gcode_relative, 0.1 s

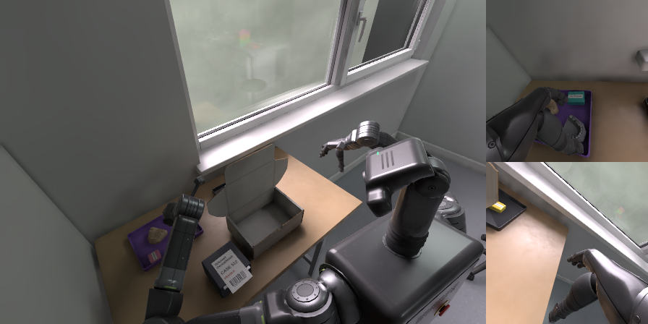R 470 -267 132, 0 0 -100, 100 0 0, 96, tips 15 -12 123, 21 106 124, 4 106 125, -13 107 122, -28 104 102. L 547 380 88, 22 -23 -95, -73 -69 0, 86, tips 15 3 125, 23 -97 125, 7 -97 125, -10 -40 66, -22 -39 60. Base. Camera -28 399 774, 69 -33 -64, -47 -88 -5

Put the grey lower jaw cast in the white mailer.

T2 G91 G1 X0.6 Y1.2 Z-10.9 A0.5 B0.5 C0.1 S80.4
